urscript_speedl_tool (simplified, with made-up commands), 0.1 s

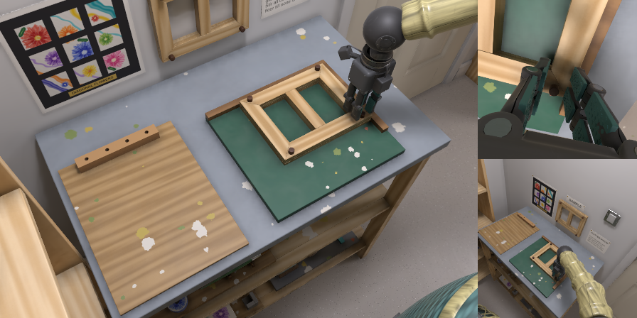R 285 824 691, 0 100 0, 86 0 51, 31. Base. Camera 890, 0 84 55, 100 0 0

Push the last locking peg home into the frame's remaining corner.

speedl(in_tool([-0.034, 0.019, -0.191, 0.00, 0.00, 0.00]), a=5)
rq_move(186)
set_base([0.000, 0.000, 0.00])
